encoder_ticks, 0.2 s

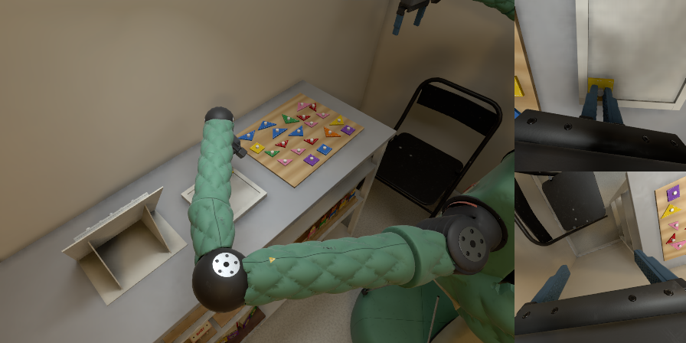R joints 120 55 -92 103 -68 108 -129, 698 -324 307, 0 0 -100, 0 100 0, 110. L joints 123 69 -122 108 100 -85 36, 705 487 43, 0 0 -100, -2 100 0, 11. Torso joints 454. Camera 5 847 912, 54 -38 -75, -58 -81 -1
3412,2678,1004,3216,1274,3277,575,110,3451,2838,655,3272,3186,1077,2453,11,454

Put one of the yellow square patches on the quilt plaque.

3412,2678,1004,3216,1274,3277,575,110,3445,2838,655,3272,3183,1082,2447,8,454
